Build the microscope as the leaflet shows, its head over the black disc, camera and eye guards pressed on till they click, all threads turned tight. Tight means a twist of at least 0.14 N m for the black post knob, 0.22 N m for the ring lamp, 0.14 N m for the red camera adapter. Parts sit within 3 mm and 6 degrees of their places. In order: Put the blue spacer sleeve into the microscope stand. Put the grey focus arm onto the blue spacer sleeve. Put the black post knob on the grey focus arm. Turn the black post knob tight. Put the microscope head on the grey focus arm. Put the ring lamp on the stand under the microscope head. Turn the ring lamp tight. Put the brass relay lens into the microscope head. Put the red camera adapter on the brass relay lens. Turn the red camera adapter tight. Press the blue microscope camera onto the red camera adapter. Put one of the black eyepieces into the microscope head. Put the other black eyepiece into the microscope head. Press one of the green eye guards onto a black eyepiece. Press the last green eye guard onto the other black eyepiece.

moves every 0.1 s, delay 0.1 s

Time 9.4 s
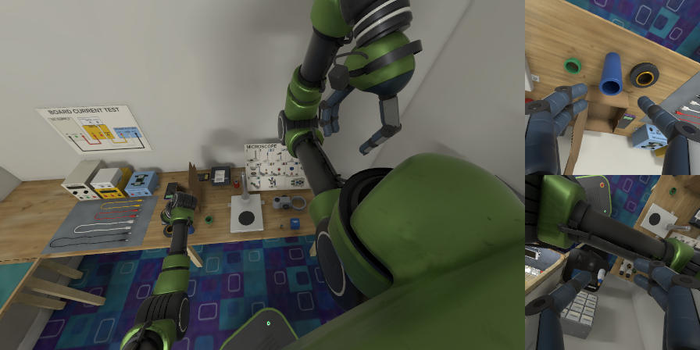C548 R539547319500600500441500581055t500463645i512535647m488535647e525570364 L403693357487594532407500464066t500542645i512459646m488459646e439639260

L499520505
L497530508
L497533509
L496529508
L497522506501501500500
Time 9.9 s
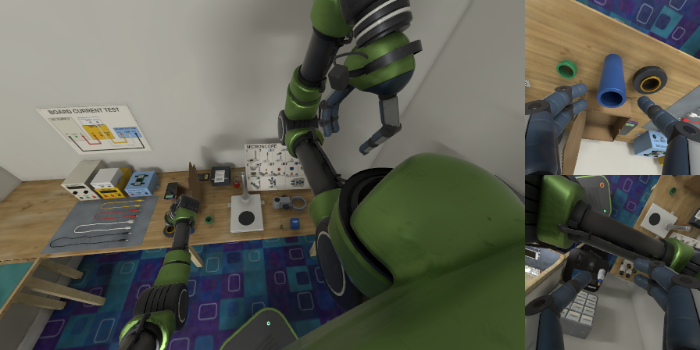C548 R539547319500600500441500581055t500463645i512535647m488535647e525570364 L401705361487594532407500464066t500542645i512459646m488459646e438634266

L498512503
hold
hold
hold
hold
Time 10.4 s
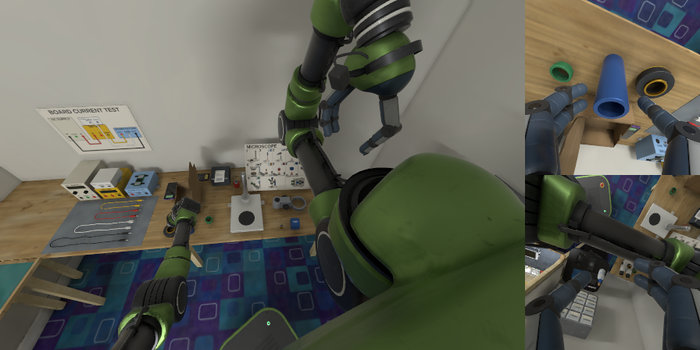C548 R539547319500600500441500581055t500463645i512535647m488535647e525570364 L401708362488594532406500465066t500542645i512459646m488459646e438632268

Lt500496500i500504500m500504500
Lt500495500i500505500m500505500
Lt500495500i500505500m500505500
L500499498t500495500i500505500m500505500
Lt500495500i500505500m500505500
Lt500495500i500505500m500505500
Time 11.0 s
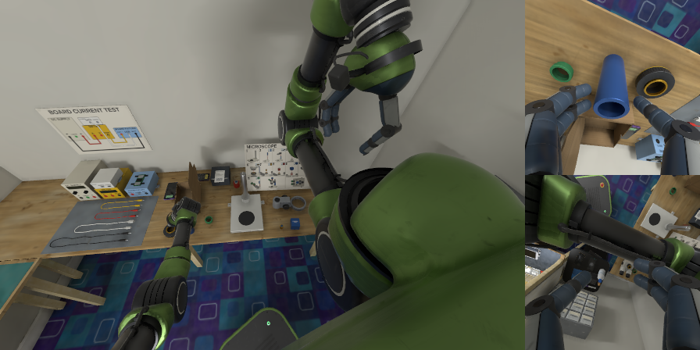C548 R539547319500600500441501581055t500463645i512535647m488535647e525570364 L401708362488594532406500465052t500535645i512466647m488466647e438633268

Lt500495500i500505500m500505500
Lt500495500i500505500m500505500
Lt500495500i500505500m500505500
Lt500495500i500505500m500505500
Lt500495500i500505500m500505500
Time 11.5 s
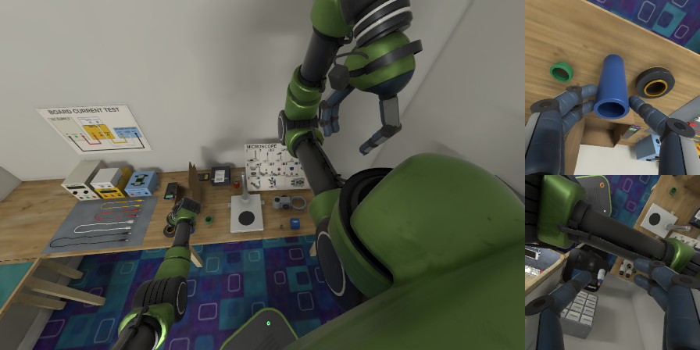C548 R539547319500600500441500581055t500463645i512535647m488535647e525570364 L401708362488594532406500465038t500528646i512473647m488473647e438633268

Lt500499500i500501500m500501500
Lt500494498i500505498m500505498
Lt500487496i500509497m500510497
L500498499t500483494i500512496m500513496
L500488499i500512497
L500477498500500499500m500513497
L501463492498502497500t500485496i500513497
L502454485495506494500
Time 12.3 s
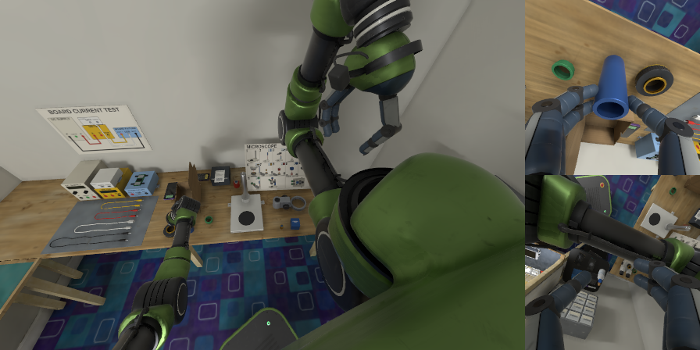C548 R539547319500600499441501581055t500463645i512535647m488535647e525570363 L401704362489594532406501465035t500526644i512474646m488473646e438634265

R500499497 L504447475493511491500
L506444468492516489500
L507443463493519490500
L508443461495521491500
L509444460497523492500
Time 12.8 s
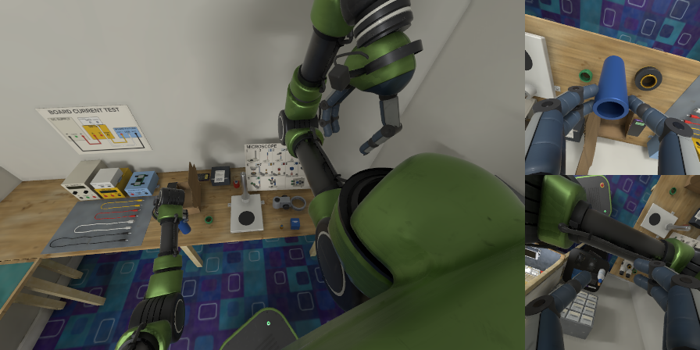C548 R539547319500600499441501581055t500463645i512535647m488535647e525570364 L404680350507597523402511484035t500526645i512474646m488474647e436641256

L509445459499525494500
L509445458502526496500
L509446458505526498500
L510445458507526500500
L510445458509526503500
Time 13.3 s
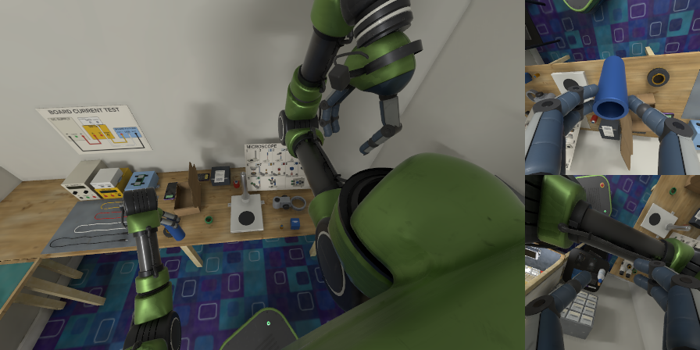C548 R539547319500600499441501581055t500463645i512535647m488535647e525570364 L409656332521596520404517522035t500526645i512474646m488474647e435646246

L510447458510527506500
L509450460510526508500
L507461469509521508500
L505473478507514506500
L503486488
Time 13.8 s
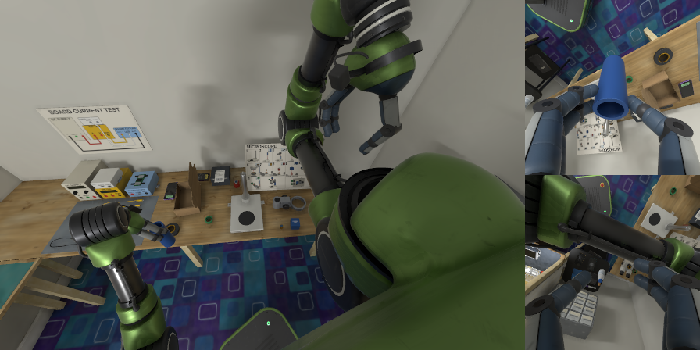C548 R539547320500600500441501581055t500463645i512535647m488535647e525571364 L413635317520594526418501557035t500526645i512474646m488474647e435649241

hold
L500497498500501500500
hold
hold
hold
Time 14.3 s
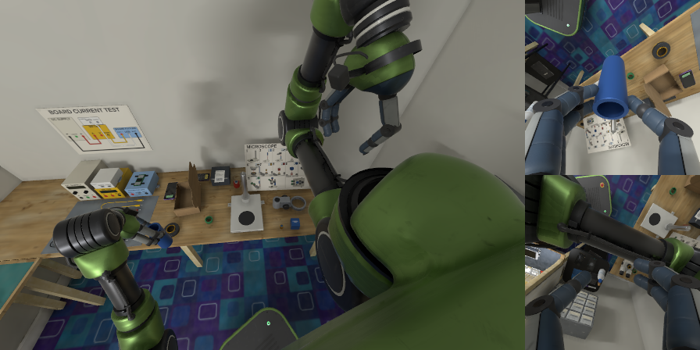C548 R539547320500600499441501581055t500463645i512535647m488535647e525571364 L413632315519594527420499560035t500526645i512474646m488474647e435649240

B505498494
B513495485
B522491474
B530487464
B537483455
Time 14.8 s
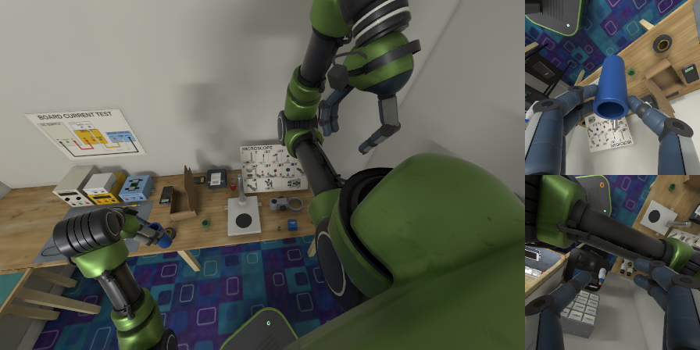C547 R539546320500600500441500581055t500463645i512535647m488535647e526571368 L413632316520594528420499560035t500526645i512474646m488473647e434649246

B543480448
B547478442
B550476438
B551476436
B551476437
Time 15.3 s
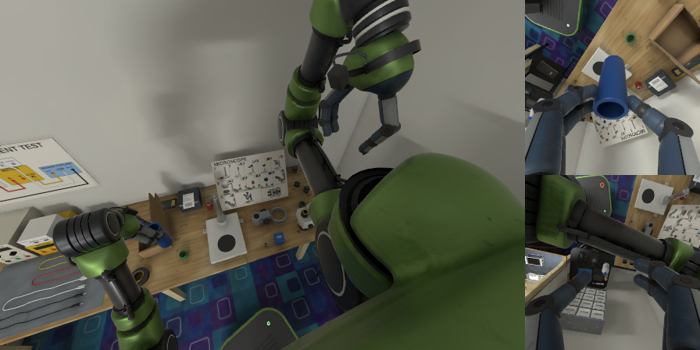C548 R539547320500600500441501581055t500463645i512535647m488535647e528571366 L413632315520594527420499560035t500526645i512474646m488473647e435649245

B549477440
B546479444
B541481450
B534484458
B526488467
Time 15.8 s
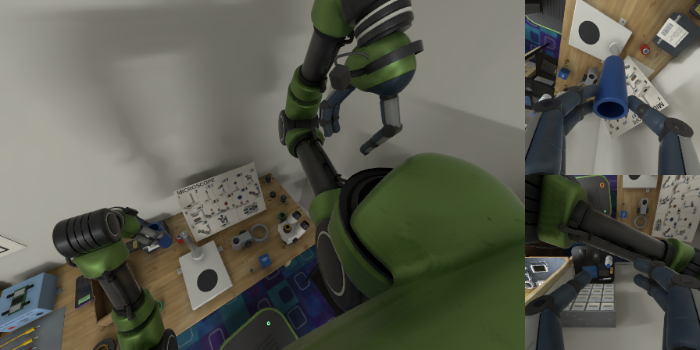C548 R539547319500600499441501581055t500463645i512535647m488535647e527570364 L414633314519594527420499560035t500526645i512474646m488473647e435649242

B518493477
B510496489
hold
hold
hold
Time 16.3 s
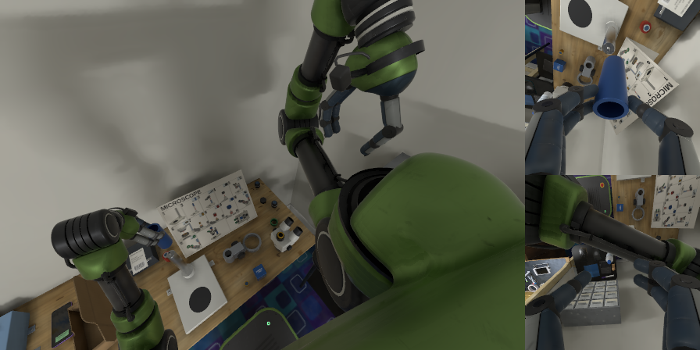C548 R539547319500600500441500581055t500463645i512535647m488535647e525570363 L413632314519594527420499560035t500526645i512474646m488473647e435649239

hold
hold
L498502494500501499500
L497504487500502499500
L497509486501502499500
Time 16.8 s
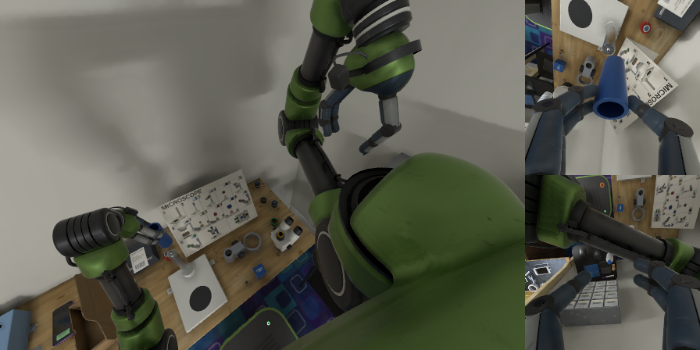C548 R539547320500600499441501581055t500463645i512535647m488535647e525571363 L413633313520594527421500561035t500526645i512474646m488473647e434650238

L498512490
L500510495
L500505498
hold
hold
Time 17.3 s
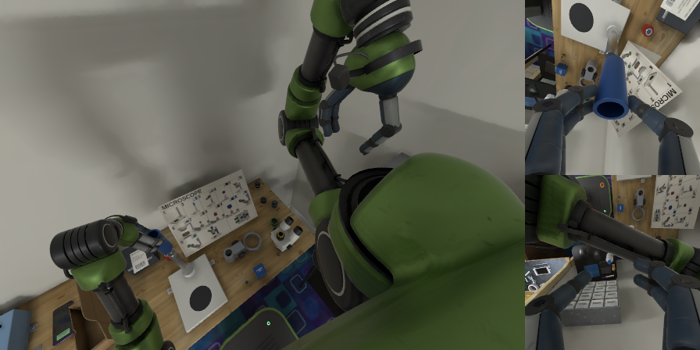C548 R539547320500600500441500581055t500463645i512535647m488535647e525571364 L412637311521594527422500562035t500526645i512474646m488473647e436651235

L500499499
hold
L502500497499500499500
R500499497 L504503497497500499500
L504515497
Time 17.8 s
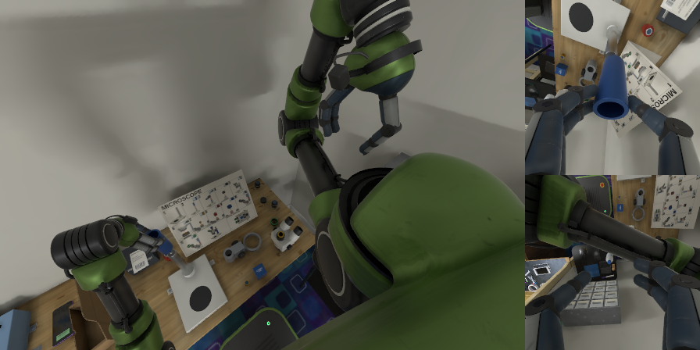C548 R539547320500600500441500581055t500463645i512535647m488535647e525571364 L413637311522594527422500562035t500526645i512474646m488473647e436651235

L502525498
L501524498
L500514498
L500507498
L500504498
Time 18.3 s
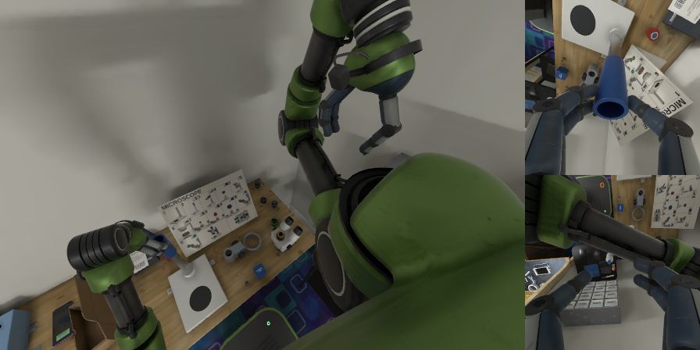C548 R539547319500600500441500581055t500463645i512535647m488535647e525570364 L414646311522594524422502562035t500526645i512474646m488473647e438653229

L500504499
L500504499
L500504498
L500504498
hold
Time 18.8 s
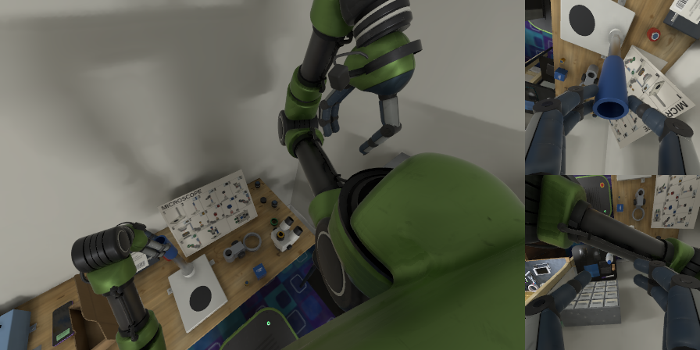C548 R539547320500600500441501581055t500463645i512535647m488535647e525571364 L414648311522594525422502562035t500526645i512474646m488473647e439654227

Lt500486496i500513496m500514496
hold
hold
L500510498
L500522498
L500538498
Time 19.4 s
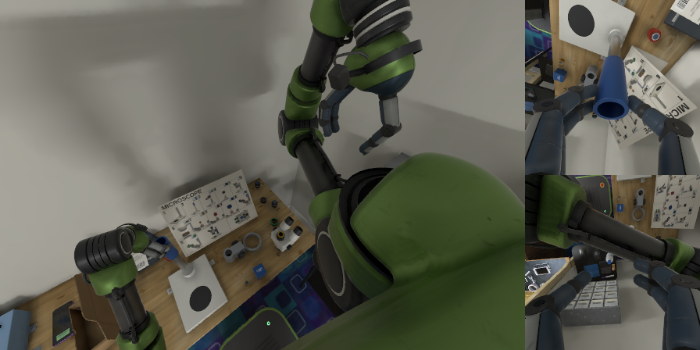C548 R539547320500600500441501581055t500463645i512535647m488535647e525570364 L414652311522594524422502562035t500526645i512475646m488474646e440654225

L500547498501500499500
L500549497504500497500
L499545497508500494500
L498541496511499492500
L498540496512499491500
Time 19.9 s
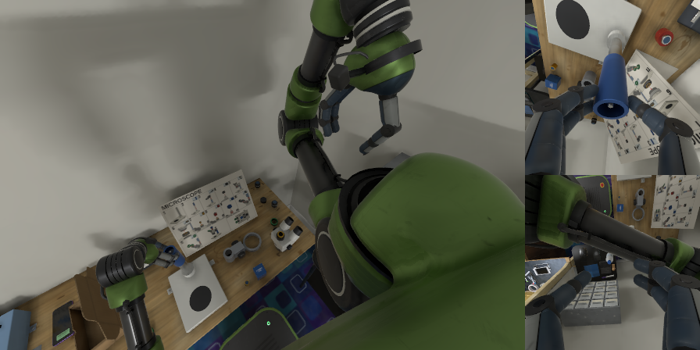C548 R539547320500600500441500581055t500463645i512535647m488535647e525571364 L414672311528591531422502562035t500526645i512474646m488473647e445657211

L499540497512499491500
L499540497511500492500
L499540498
L499538498
L500531499
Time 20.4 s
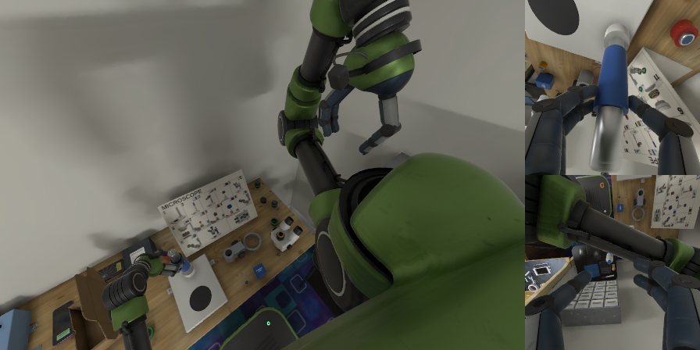C548 R539547320500600500441500581055t500463645i512535647m488535647e524571364 L414691311536583542422502563035t500526645i512475646m488473647e450657202

L500522498501499500500
L500512498
hold
hold
hold
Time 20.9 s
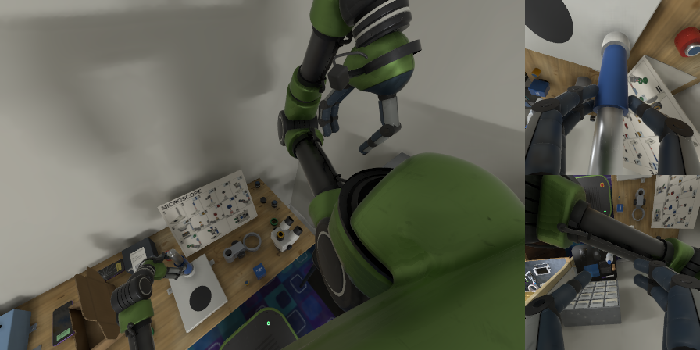C548 R539547320500600500441500581055t500463645i512535647m488535647e524571364 L413696311536583543421502562035t500526645i512475645m488473647e450657201

hold
L500502499t500493498i500506499m500507498
Lt500501500i500501500m500501500
L500502499t500501500i500499500m500498500
L500502499t500502500i500497500m500497500
Lt500503500i500496500m500496500
L499498499t500508500i500492500m500492499
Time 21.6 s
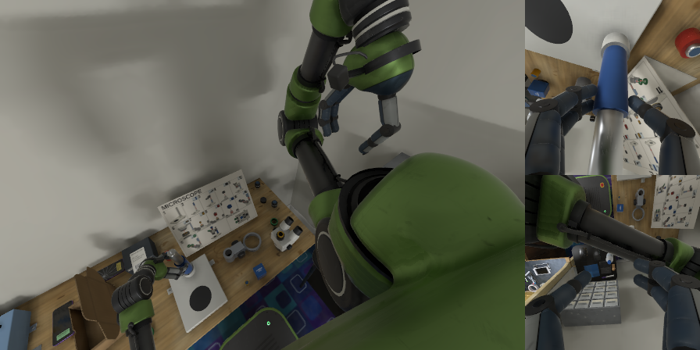C548 R539547320500600500441501581055t500463645i512535647m488535647e524571364 L414697311536583543422502562042t500529645i512471646m488470647e451657201

L497491495t500516501i500484501m500485500
L493481490t500522501i500478501m500479500
L489469485499502500500t500524500i500476500m500477500
L490461485497505502500
L502459497492513506500
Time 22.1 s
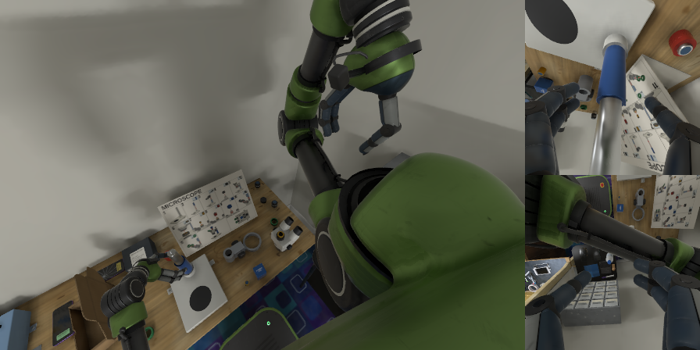C548 R539547320500600500441500581055t500463645i512535647m488535647e524571364 L410688307536583541423502564097t500558646i512444647m488443647e451657202

L518463510486522511500
L534471523481527514500
L544480528480527516500t500501500
L551492530483523515500
L554504529487519512500
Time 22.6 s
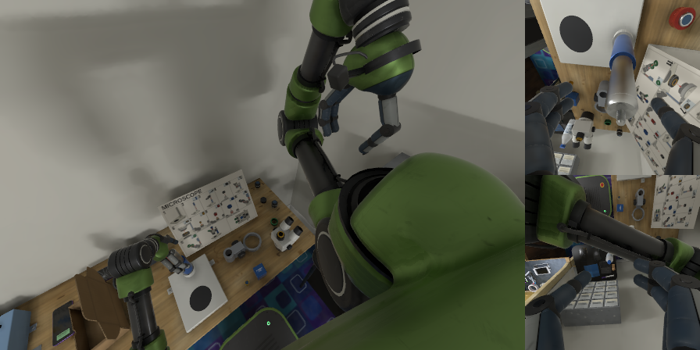C548 R539547320500600500441501581055t500463645i512535647m488535647e525571364 L425677315526596506449508586103t500561645i512441646m488440647e443655220

L554515527491512508500
L552523525493507505500
L549530522495501503500
L547534521496498502500
L546537521496494503500
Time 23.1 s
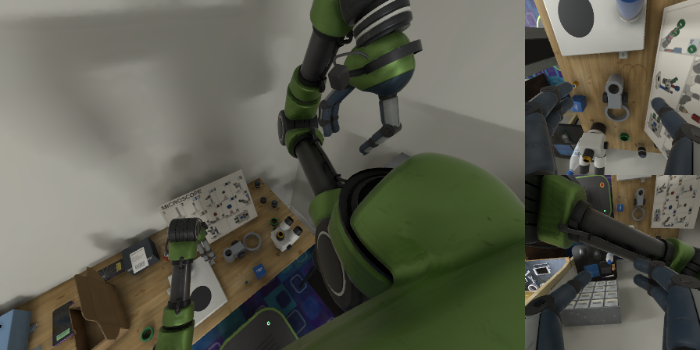C548 R539547319500600500441500581055t500463645i512535647m488535647e524570364 L447687326517598492457515589104t500561645i512441646m488440647e447653232

L545538522495491505500
L545539522493489512500
L545537521491490520500
L543533517492494527500
L538527513495500530500
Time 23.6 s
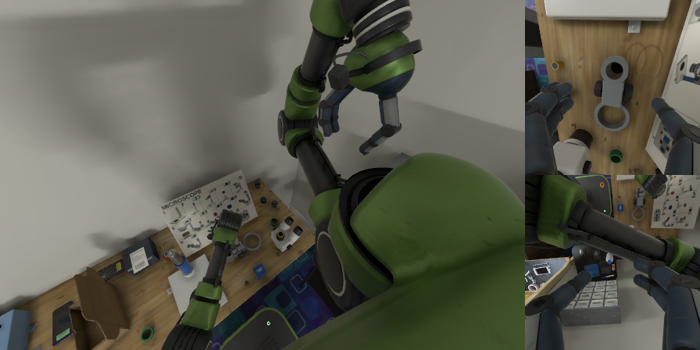C548 R539547319500600500441500581055t500463645i512535647m488535647e524570364 L467705336497598481442514580104t500561645i512441646m488440647e458646248

L528519507498504525500
L517511503501505517500
L508505500
hold
hold
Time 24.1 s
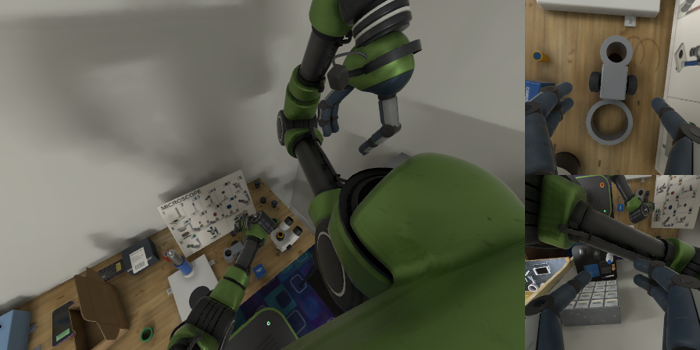C548 R539547319500600500441500581055t500463645i512535647m488535647e523570364 L474710338472594481444500583104t500561645i512441646m488440647e468640256

L499499499500500500500
hold
L499500499
L497508497
L493517495
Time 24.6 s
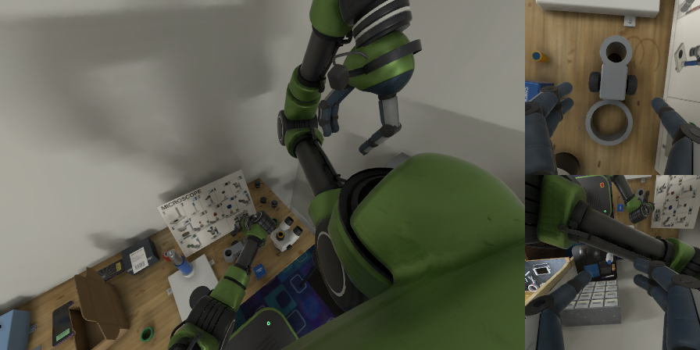C548 R539547319500600499441501581055t500463645i512535647m488535647e524570364 L474711338472594481444500583104t500561645i512441646m488440647e468639256

L490526493
L489530493
L491527493
L493521494
L496512496
